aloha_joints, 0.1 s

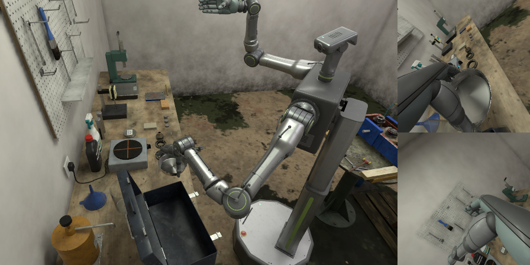R joints 81 21 100 44 -81 102, 706 -7 827, 20 98 -4, 98 -20 2, 114, tips 18 -13 147, 25 124 148, 5 125 149, -15 125 145, -33 123 122. L joints 6 64 110 66 -66 -12, 555 522 175, 7 12 -99, -87 50 0, 114, tips 19 24 141, 26 -138 141, 5 -131 145, -15 -127 143, -34 -124 122. Torso joints 896. Camera -30 1230 1125, 41 -66 -62, -83 -56 5
[0.098, 1.112, 1.926, 1.152, -1.148, -0.215, 1.00, 0.019, 0.024, 0.141, 0.026, -0.138, 0.141, 0.005, -0.131, 0.145, -0.015, -0.127, 0.143, -0.034, -0.124, 0.122, 1.414, 0.367, 1.752, 0.765, -1.405, 1.781, 1.00, 0.018, -0.013, 0.147, 0.025, 0.124, 0.148, 0.005, 0.125, 0.149, -0.015, 0.125, 0.145, -0.033, 0.123, 0.122, 0.896]

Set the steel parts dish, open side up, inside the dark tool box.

[-0.100, 1.363, 1.894, 1.387, -0.882, -0.305, 1.00, 0.015, 0.011, 0.144, 0.025, -0.116, 0.148, 0.005, -0.123, 0.147, -0.014, -0.123, 0.145, -0.034, -0.125, 0.121, 1.413, 0.369, 1.752, 0.766, -1.405, 1.782, 1.00, 0.018, -0.013, 0.147, 0.025, 0.124, 0.148, 0.005, 0.125, 0.149, -0.015, 0.125, 0.145, -0.033, 0.123, 0.122, 0.896]
